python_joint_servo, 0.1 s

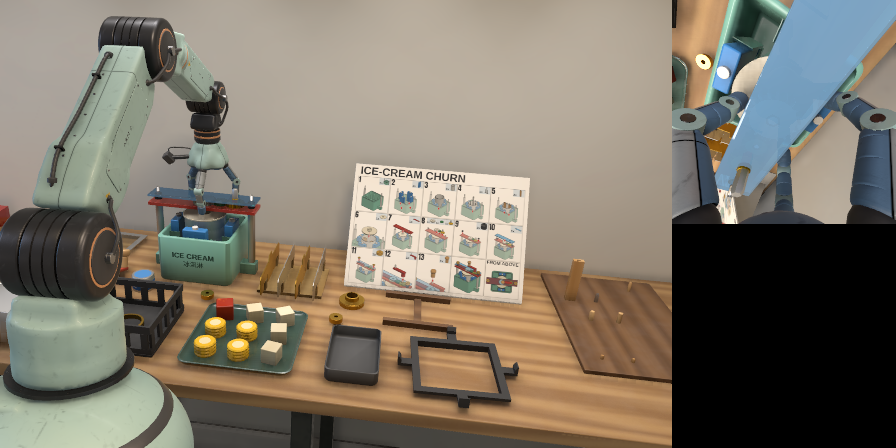R joints 9 38 73 2 61 2, 580 -94 172, 0 0 -100, 98 -20 0, 87, tips 0 -50 147, 45 26 147, -45 26 147. Torso joints 261. Base. Camera -735 -312 679, 92 -6 -39, -5 -100 5
arm.servo_j([0.159, 0.655, 1.274, 0.027, 1.064, 0.026])
arm.gripper.move(0.087)
arm.move_thumb(0.000, -0.050, 0.147)
arm.move_index(0.045, 0.026, 0.147)
arm.move_middle(-0.045, 0.026, 0.147)
torso.move(0.261)
base.move(0.000, 0.000, 0.000)

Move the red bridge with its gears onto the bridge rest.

arm.servo_j([0.159, 0.656, 1.272, 0.027, 1.065, 0.026])
arm.gripper.move(0.067)
arm.move_thumb(0.000, -0.039, 0.147)
arm.move_index(0.035, 0.020, 0.147)
arm.move_middle(-0.035, 0.020, 0.147)
